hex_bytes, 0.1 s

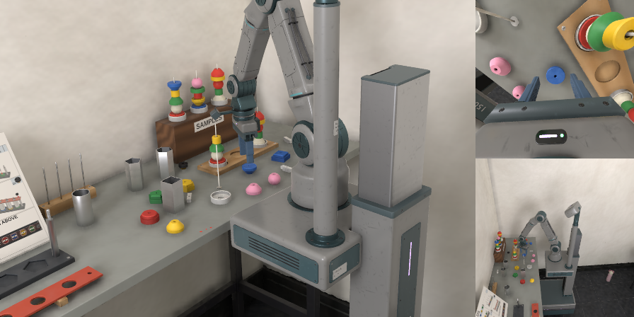R -8 727 1763, 2 100 0, -28 1 96, 62. Base. Camera 789, -2 39 92, 100 5 0

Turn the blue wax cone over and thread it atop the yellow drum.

7F080884980C74183670B800800800
